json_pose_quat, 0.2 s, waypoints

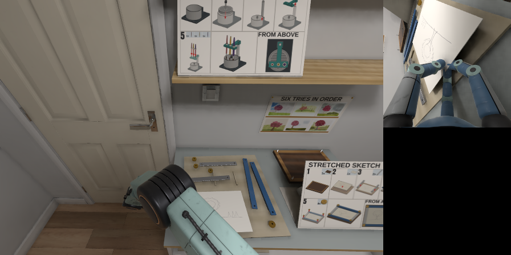R 383 223 27, 4 -85 -53, -1 53 -85, 2, tips 0 -12 147, 7 4 146, -6 4 147. Base. Camera 56 211 771, 78 1 -63, 1 -100 0
{"arm": {"position": [0.383, 0.223, 0.027], "rotation": [0.014, -0.016, 0.875, -0.484], "gripper": 0.002, "thumb": [0.000, -0.012, 0.147], "index": [0.007, 0.004, 0.146], "middle": [-0.006, 0.004, 0.147]}, "base": [0.000, 0.000, 0.000]}

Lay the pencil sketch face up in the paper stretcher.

{"arm": {"position": [0.383, 0.222, 0.028], "rotation": [0.015, -0.016, 0.875, -0.483], "gripper": 0.000, "thumb": [0.000, -0.006, 0.144], "index": [0.000, 0.000, 0.142], "middle": [0.002, -0.001, 0.142]}}
